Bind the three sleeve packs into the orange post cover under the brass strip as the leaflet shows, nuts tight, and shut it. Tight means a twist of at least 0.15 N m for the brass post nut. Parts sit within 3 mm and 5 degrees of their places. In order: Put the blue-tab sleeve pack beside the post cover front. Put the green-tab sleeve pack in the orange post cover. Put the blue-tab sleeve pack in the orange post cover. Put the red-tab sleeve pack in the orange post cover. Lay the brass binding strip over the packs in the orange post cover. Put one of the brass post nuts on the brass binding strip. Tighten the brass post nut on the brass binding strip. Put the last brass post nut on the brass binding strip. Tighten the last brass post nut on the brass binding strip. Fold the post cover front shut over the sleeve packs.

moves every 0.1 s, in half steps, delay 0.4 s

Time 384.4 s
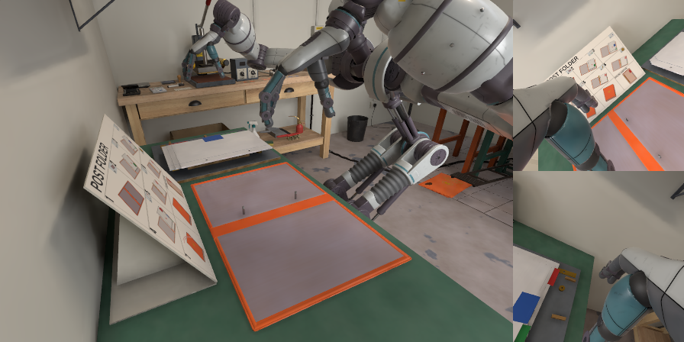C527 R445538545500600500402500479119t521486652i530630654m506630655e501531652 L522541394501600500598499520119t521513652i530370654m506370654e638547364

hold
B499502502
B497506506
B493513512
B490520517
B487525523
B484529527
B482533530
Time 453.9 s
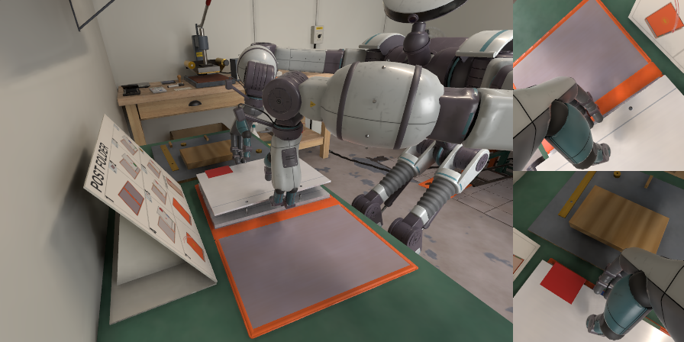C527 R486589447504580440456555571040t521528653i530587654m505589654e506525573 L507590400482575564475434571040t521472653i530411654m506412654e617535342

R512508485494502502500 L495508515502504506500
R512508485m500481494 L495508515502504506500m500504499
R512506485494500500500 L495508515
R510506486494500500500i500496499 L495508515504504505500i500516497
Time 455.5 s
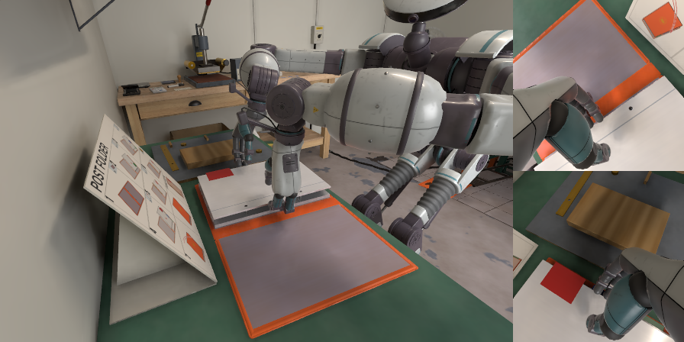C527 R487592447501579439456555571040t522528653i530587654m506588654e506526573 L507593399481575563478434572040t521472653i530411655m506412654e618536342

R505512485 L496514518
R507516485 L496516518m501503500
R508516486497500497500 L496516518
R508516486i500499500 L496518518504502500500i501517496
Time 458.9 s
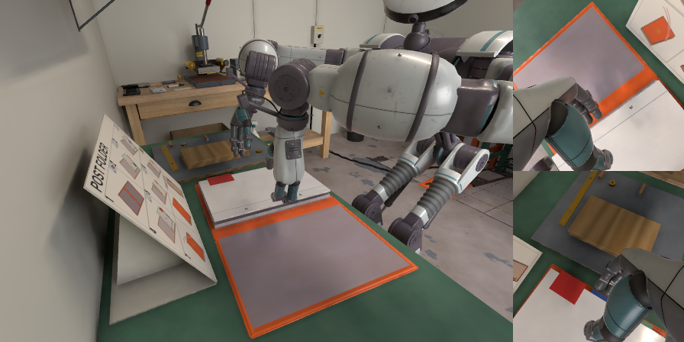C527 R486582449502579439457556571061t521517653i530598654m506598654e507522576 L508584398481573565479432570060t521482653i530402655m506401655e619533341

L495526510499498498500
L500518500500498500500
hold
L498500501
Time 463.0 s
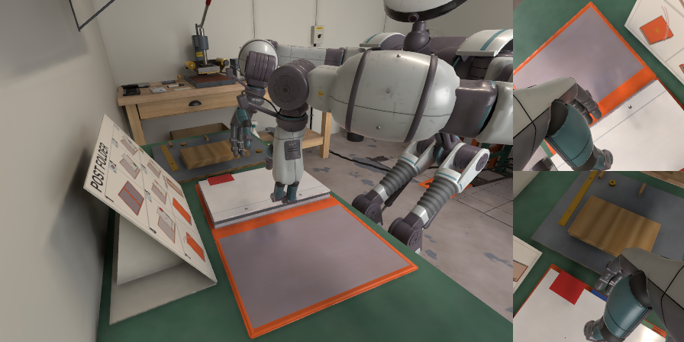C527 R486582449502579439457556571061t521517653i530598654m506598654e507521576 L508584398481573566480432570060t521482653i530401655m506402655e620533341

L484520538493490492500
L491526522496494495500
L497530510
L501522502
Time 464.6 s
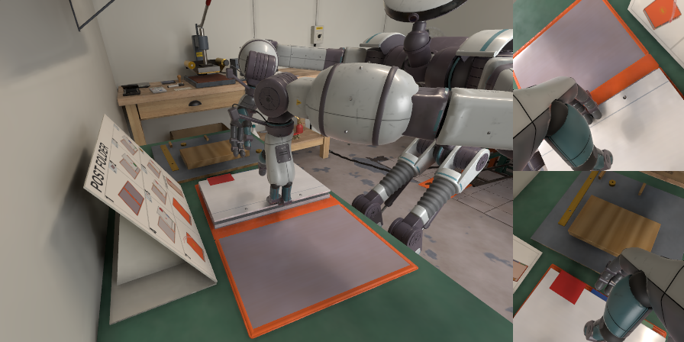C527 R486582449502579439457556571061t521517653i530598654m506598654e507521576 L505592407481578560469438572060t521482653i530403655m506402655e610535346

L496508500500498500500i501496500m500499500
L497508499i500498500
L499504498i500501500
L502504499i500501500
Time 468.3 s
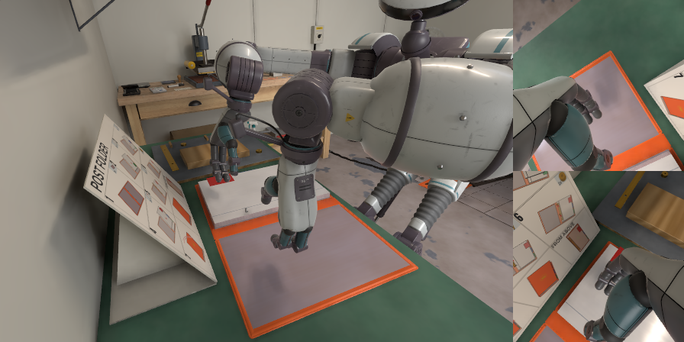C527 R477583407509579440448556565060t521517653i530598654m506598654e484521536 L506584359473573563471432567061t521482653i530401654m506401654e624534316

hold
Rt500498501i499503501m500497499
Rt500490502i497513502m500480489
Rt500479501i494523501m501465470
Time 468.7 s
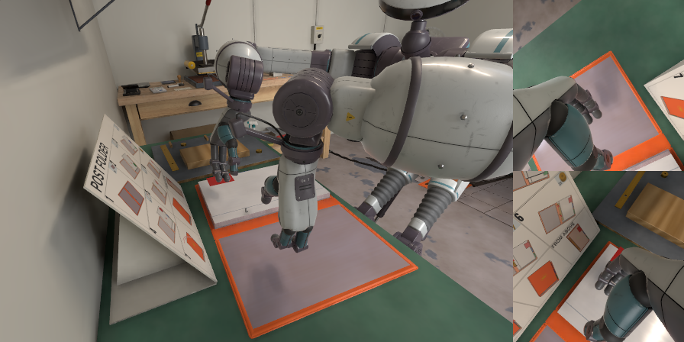C527 R477582408509579440448556565060t521517653i530598654m506598654e484521536 L506584359473573563471432567061t521482653i530401654m506401654e624534316

Rt500475499i493524498m502463450
Rt500480497i495517496m503478457
Rm501492475
Rm500497491
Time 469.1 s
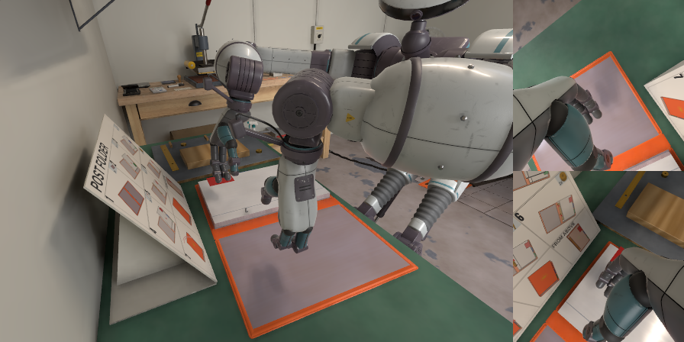C527 R477582408509579440448556565068t521507655i527613657m506577641e484521536 L506584359473573563471432567061t521482653i530401654m506401654e624534316

Rm500500493
R498500501i500499500 L502500499t500499500i500501500m500501500
R488498515503492503500t500504501i499495501 L520498484497496499500t500495500i500504500m500505500
R473494531507482506500t500507501i499493501 L543498465492492496500i500508500m500508500
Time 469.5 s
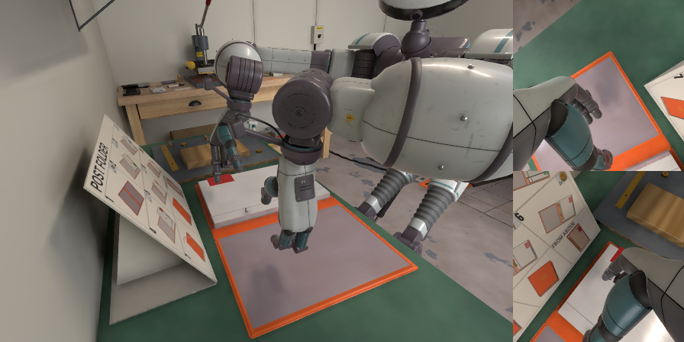C527 R477582408509579440448556565085t521487652i522629653m508554598e484521536 L506584359473573563471432567061t521482653i530401654m506401654e624534316

R459490549509472512500t500510501i500491501 L562496449488488496500t500495500i500505500m500505500
R448488562510466515500t500510500i500490501 L575494442485486495500t500496500i500505500m500505500e567488484
R443488570513462517500t500510500i500490500e514492565 L580494439485486493500i500504500e574482486
R439488572514460516500t500510500i500490500e518490566 L579496437486486492500t500497500m500503500e571486489
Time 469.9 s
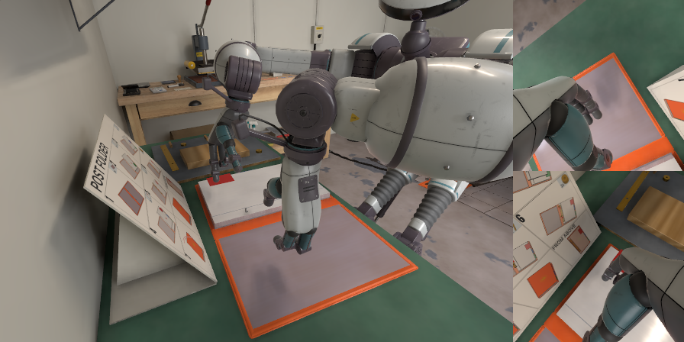C527 R475582411511581442443553563079t521491653i521624654m508555593e485521538 L510584356472575560469434568053t521479653i530405654m506406654e628533315

R438486570513460517500t500511500i500490500e520492565 L577494437487486494500t500501500i500499500m501500500e567486492
R441492571513462517500t500510498i500490495e521502567 L579500437485486493500t500495500i500503500m500502500
R441488571513462517500t501510491i501489489e522504564 L577496437485486493500t500501500i500501500m500501500
R441490571513462517500t502511484i502490484e523504562 L575494438485486493500t500499500i500500501m499500500
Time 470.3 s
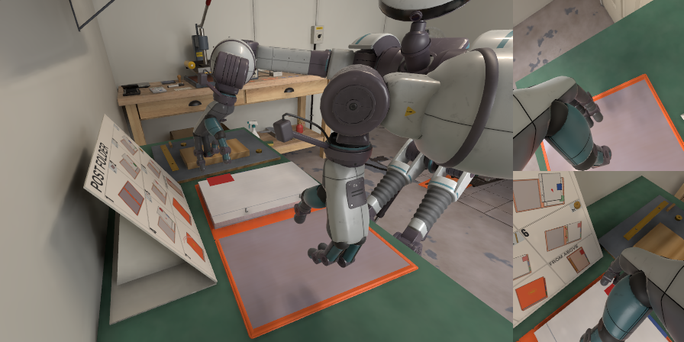C527 R463579425516587453423541549059t521503653i521611654m508555593e488519552 L526583342469582549459442571044t521475653i530411654m506411654e643530312

R441496571513462517500t502509483i503491486e524506559 L564496449487488494500t500499500i500499500
R441500571513464517500t501506489i502491492e524508553 L549498460492490495500
R444506568511468513500t501506495i502492497e523510551 L528500477494494496500m501500500
R448510562509472512500i500497499e521514546
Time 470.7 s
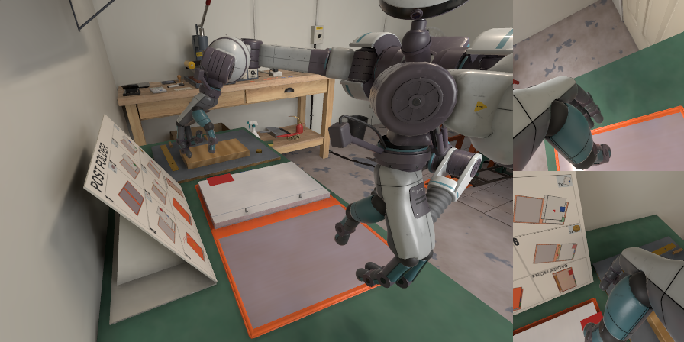C527 R451578441518592466408528527037t523518645i523596643m508555593e492520565 L542583328468587537450452572042t521474653i530412655m506412654e658528311

R451512559509474512500i500497500e522508541 L498498501
R454516560508476510500
R455516557508478510500t500502500
R456518555505480509500
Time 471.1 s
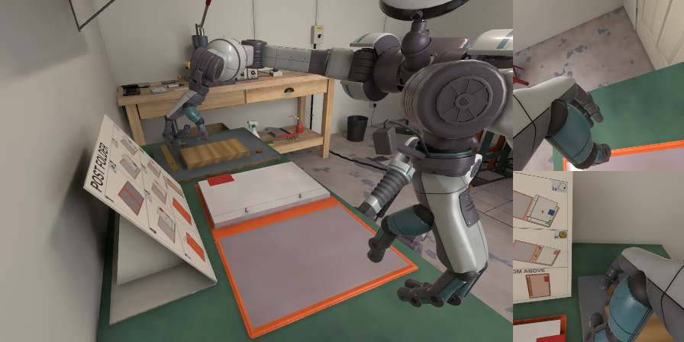C527 R439578455515596478402517505024t524526634i525586635m508555593e497522575 L549582322468590531445456571041t522472653i530412654m506411654e664529311

R454520555505480509500t500504499i501495498m500499499
R455522557505480509500t500502500i500500499m500499500 L500500500
R455524557508480510500t500501499i500499499
R456522555508480510500t500501500i500502501m500500501
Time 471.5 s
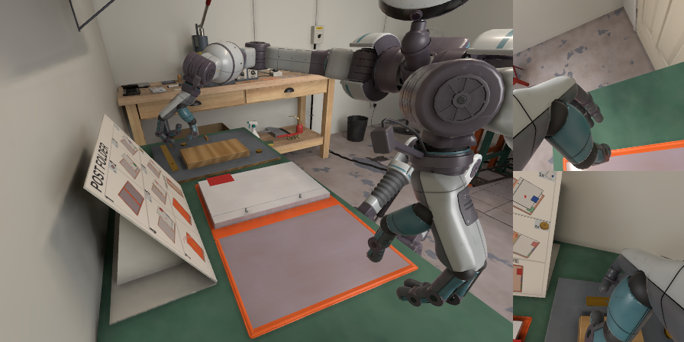C527 R429582467512598486401511489021t524529634i525585635m508555593e501525583 L549582323469590531445456571041t522472653i530412654m506411654e663529311

R456522555505480509500i500501501e515506522
R457524556505480509500e514504520
R457522556505480509500
R458522554507482508500
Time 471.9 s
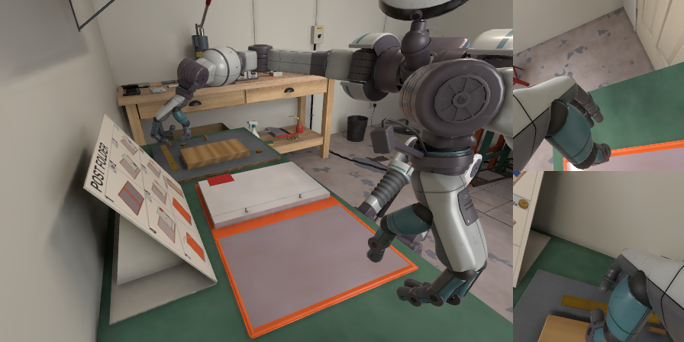C527 R420587479508599493403506475017t525531633i526583634m508554593e504528588 L549582323469590531445456571041t522472653i530412654m506411654e663529311

R464518545505484507500
R472514534504488505500
R484508521501494504500
hold
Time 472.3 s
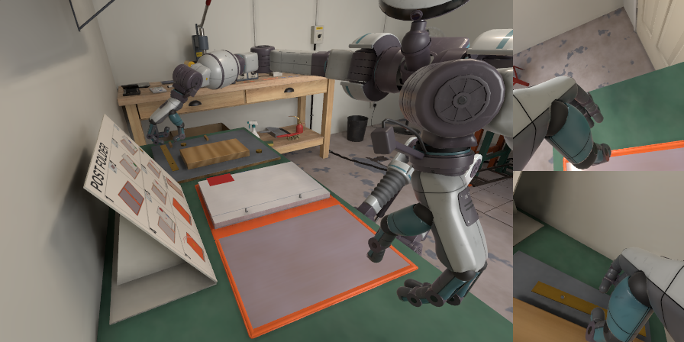C527 R410592491503600498408502461017t525532633i526584635m508554593e507529592 L549582323469590531445456571041t522472653i530412654m506411654e663529311

R501500502501500502500
hold
R499502498
R500516494500498500500
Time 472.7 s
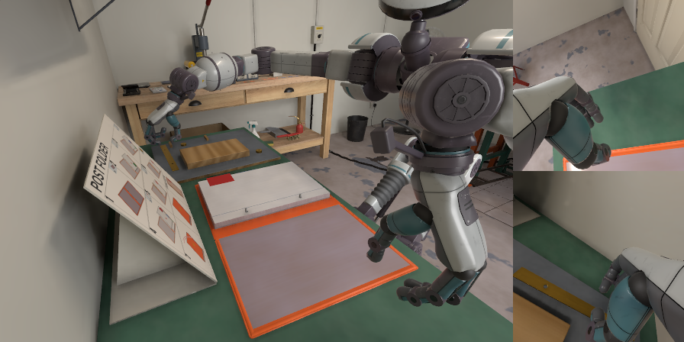C527 R406594496500600500410500456017t525532633i526584635m508554593e508530593 L549582323469590531445456571041t522472653i530412654m506411654e663529311

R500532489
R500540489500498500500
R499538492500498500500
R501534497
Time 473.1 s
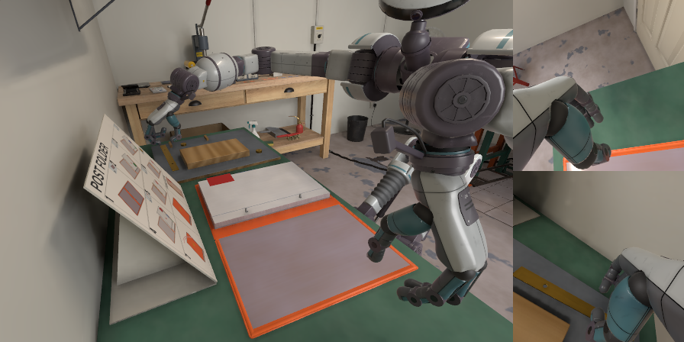C527 R406595496500600500411500455017t525532633i526584635m508554593e507530593 L549582323469590531445456571041t522472653i530412654m506411654e663529311

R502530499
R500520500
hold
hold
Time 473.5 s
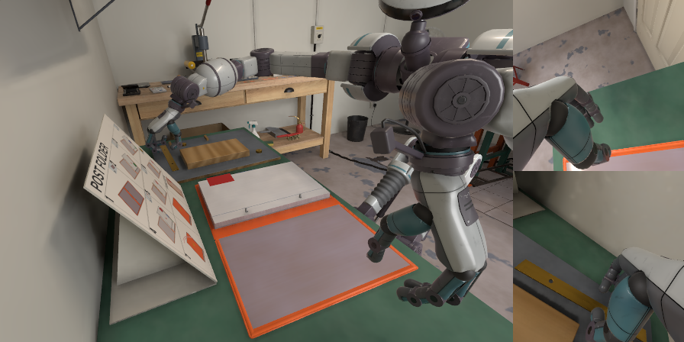C527 R407603494500600500411500454017t525532633i526584635m508554593e506532591 L549582323469590531445456571041t522472653i530412654m506411654e663529311

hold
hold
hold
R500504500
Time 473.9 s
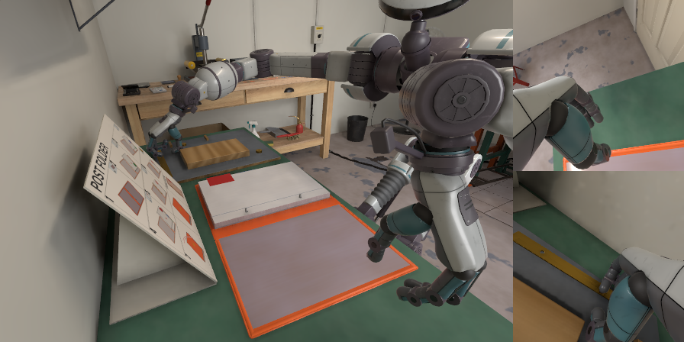C527 R406605494500600500411500454017t525532633i526584635m508554593e506533591 L549582323469590531445456571041t522472653i530412654m506411654e663529311

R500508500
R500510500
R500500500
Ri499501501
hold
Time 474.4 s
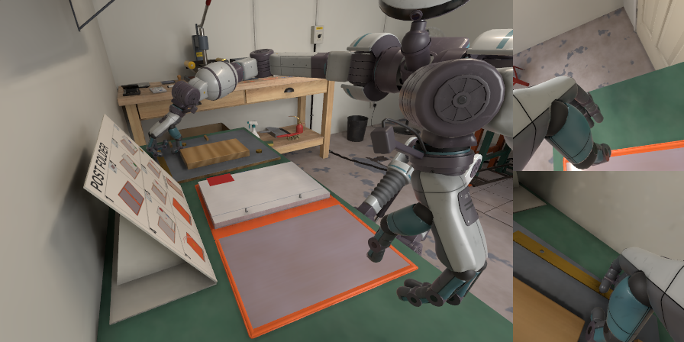C527 R406606494500600500411500454017t525532633i526584635m508554593e506533591 L549582323469590531445456571041t522472653i530412654m506411654e663529311

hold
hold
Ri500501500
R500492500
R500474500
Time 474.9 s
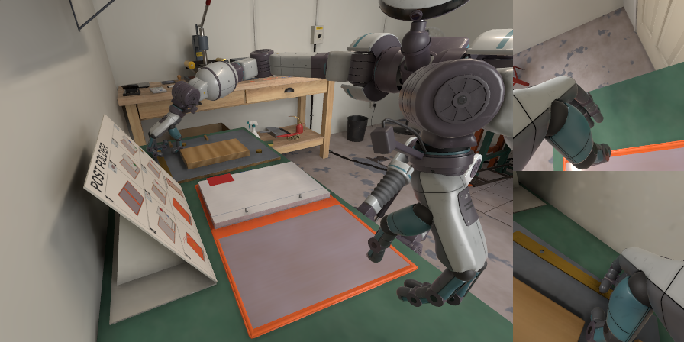C527 R407605494500600500411500454017t525532633i525584635m508554593e506533591 L549582323469590531445456571041t522472653i530412654m506411654e663529311

R500456500
R500452500
R500462500i500499500
R500480500
hold
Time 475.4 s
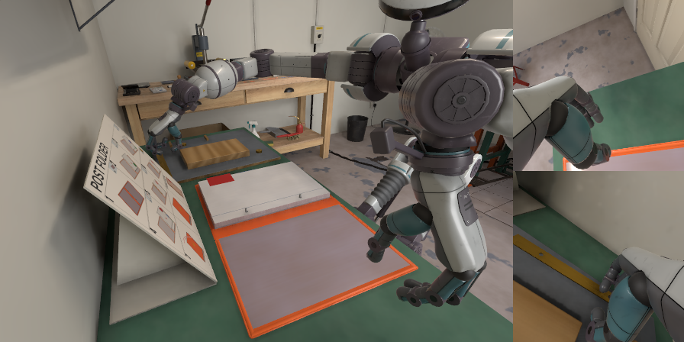C527 R406601494500600500411500454017t525532633i525585635m508554593e506532592 L549582323469590531445456571041t522472653i530412654m506411654e663529311

hold
hold
R500502472
R499504445
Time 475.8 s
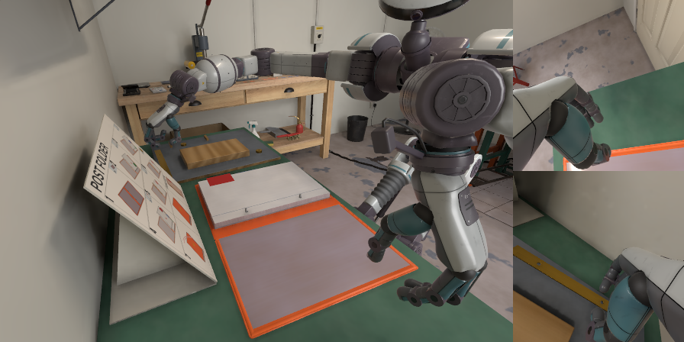C527 R407596494500600500411500454017t525532633i525584635m508554593e507531592 L549582323469590531445456571041t522472653i530412654m506411654e663529311

R499506428500500500500
R500510432500502500500e471490455
R502520448e479496467
R501530468e485506476
R500542487e491514486
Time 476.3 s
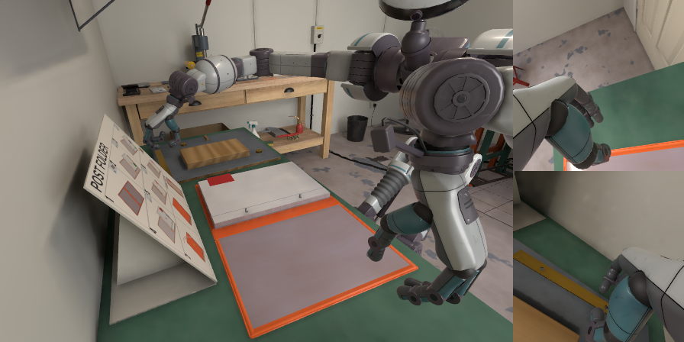C527 R406596487500600500411500454017t525532633i525584635m508554593e503531586 L549582323469590531445456571041t522472653i530412654m506411654e663529311

R499540496e495510493
R500528500
R500508500
hold
